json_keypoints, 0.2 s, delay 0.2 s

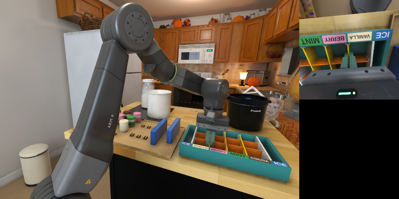R 568 -40 40, 0 0 -100, -52 85 0, 3. Base. Camera 66 -331 337, 56 80 -22, 82 -57 2
{"arm": {"points": [567.5, -39.8, 159.7, 573.7, -49.8, 39.7, 561.5, -29.9, 39.6]}, "base": [0.0, 0.0, 0.000]}

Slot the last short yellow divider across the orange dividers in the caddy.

{"arm": {"points": [567.3, -39.7, 159.0, 577.5, -56.3, 39.0, 557.4, -23.5, 39.0]}, "base": [0.0, -0.1, 0.000]}
